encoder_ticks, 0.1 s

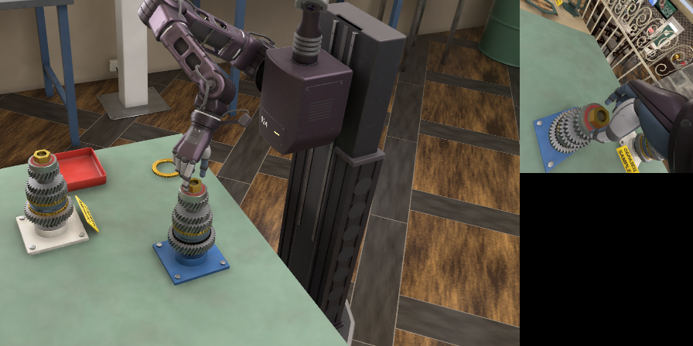R joints 121 10 -104 120 74 -61 88, 389 122 232, 0 0 -100, 85 53 0, 34, tips 13 8 105, 13 71 105, 5 36 62, -8 34 56, -17 33 50. Torso joints 589. Base. Camera 847 1045 992, -46 -68 -58, -86 50 10
3429,2158,860,3415,2887,1353,3048,34,13,8,105,13,71,105,5,36,62,-8,34,56,-17,33,50,589,0,0,2048

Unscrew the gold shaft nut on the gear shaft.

3422,2154,855,3417,2875,1353,3056,34,13,7,105,13,71,105,6,36,62,-8,34,56,-17,33,50,589,0,0,2048
